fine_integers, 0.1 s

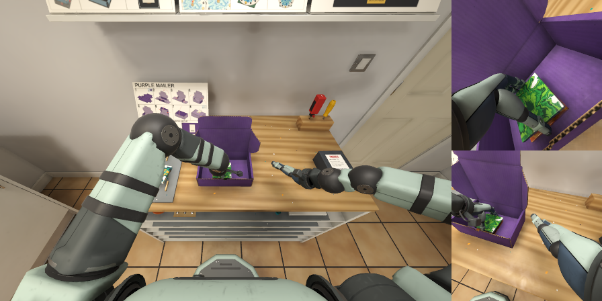R 418 -183 995, -12 66 -74, 96 -10 -24, 23, tips 47 87 62, 22 120 81, 4 126 89, -15 121 82. L 540 15 882, 1 0 -100, -100 0 -1, 81, tips 13 12 103, 17 -89 104, 4 -88 106, -10 -88 102. Base. Head 0 50. Camera 133 -2 1522, 64 0 -77, 0 -100 0
41753,-18314,99549,-19038,-15603,-4661,2332,4702,8743,6212,2248,12028,8119,392,12643,8887,-1497,12146,8209,54038,1483,88208,-22221,22130,-60,8060,1287,1208,10263,1721,-8878,10431,352,-8762,10577,-1035,-8792,10225,0,0,0,19,8735

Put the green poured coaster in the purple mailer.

41652,-18364,99577,-19035,-15603,-4667,2339,4704,8750,6211,2206,12011,8088,393,12953,8462,-1501,12157,8196,53951,1588,87160,-22194,22116,-95,7253,1187,-550,10691,1650,-8052,10717,361,-8118,10645,-983,-8494,10274,12,4,2,47,8732
